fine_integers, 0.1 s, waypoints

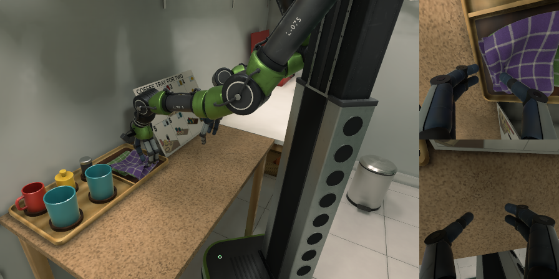R 223 -218 102, 1 -22 -98, -61 -77 17, 55, tips 0 -37 145, 12 35 146, -12 35 146. L 467 -149 56, -9 14 -99, 57 -81 -17, 36, tips 0 27 145, 12 -26 147, -12 -26 146. Base. Camera 451 692 592, -22 -85 -47, -97 22 5
22285,-21837,10198,27779,-9444,1210,5468,0,-3653,14533,1152,3510,14633,-1151,3541,14649,46666,-14915,5594,-28423,-8951,724,3593,0,2714,14531,1151,-2594,14656,-1151,-2584,14642,0,0,0

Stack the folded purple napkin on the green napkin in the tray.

22212,-21752,10230,27771,-9445,1246,5512,0,-3675,14536,1151,3531,14623,-1152,3590,14641,46135,-13960,10998,-29233,-9210,307,4146,0,3114,14531,1152,-3095,14656,-1151,-3084,14642,0,1,-1
